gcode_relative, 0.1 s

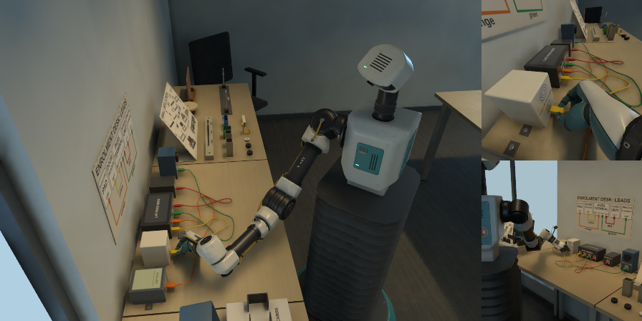R 549 -483 35, 37 -54 -76, -81 -59 2, 0, tips 14 38 123, 15 61 126, 7 45 63, -10 43 56, -22 42 51. Base. Camera 1117 217 1048, -66 -48 -58, -57 82 -1

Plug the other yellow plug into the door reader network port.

G91 G1 X0.4 Y-1.4 Z0.0 A0.0 B0.0 C0.0 S0.0
